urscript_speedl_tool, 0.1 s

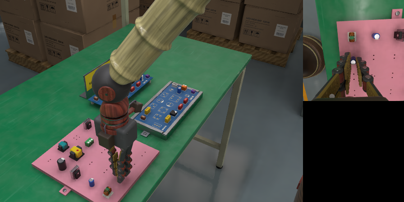R -76 611 510, 1 100 0, -85 0 53, 12. Camera 659, 1 60 80, 100 -1 0

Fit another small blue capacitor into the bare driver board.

speedl(in_tool([-0.052, 0.012, -0.154, 0.00, 0.00, 0.00]), a=5)
rq_move(237)
